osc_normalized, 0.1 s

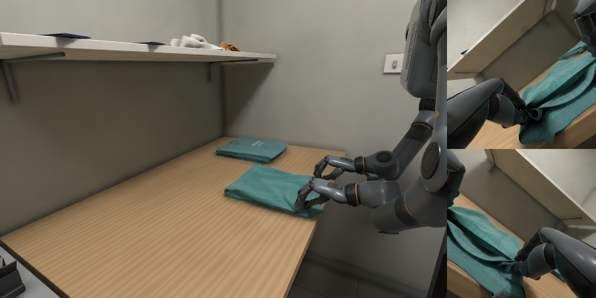R 332 -92 845, 62 -1 -79, 79 -3 62, 0, tips 16 37 124, 24 52 126, 6 54 127, -13 48 121. L 337 110 840, 61 -1 -79, -79 2 -61, 0, tips 15 -41 124, 24 -54 126, 6 -53 126, -13 -48 121. Base. Camera 192 833 1251, 49 -81 -31, -86 -51 -3

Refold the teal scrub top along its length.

[-0.012, 0.000, -0.003, -0.003, -0.015, 0.000, 0.99, 0.000, 0.000, 0.000, 0.000, 0.000, 0.000, 0.000, 0.000, 0.000, 0.000, 0.000, 0.000, -0.012, 0.001, -0.006, -0.003, -0.015, 0.000, 1.00, 0.000, 0.000, 0.000, 0.000, 0.000, 0.000, 0.000, 0.000, 0.000, 0.000, 0.000, 0.000, 0.000, 0.000, 0.000]
